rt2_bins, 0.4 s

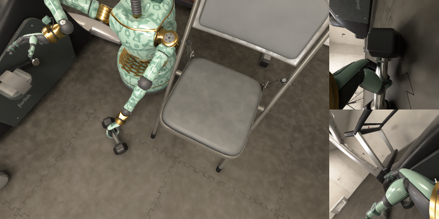R 480 -268 523, 99 16 -5, 15 -98 -11, 81, tips 13 -10 103, 18 89 104, 3 90 105. L 524 60 21, 47 30 -83, -61 79 -6, 1, tips 17 -32 101, 19 -46 102, 4 -47 102. Camera 665 430 1074, -38 -16 -91, -45 89 4

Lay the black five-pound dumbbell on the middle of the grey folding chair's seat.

0 127 127 128 128 128 128 0 128 128 128 128 128 128 128 128 128 127 128 151 128 128 128 255 132 126 126 128 131 126 128 129 128
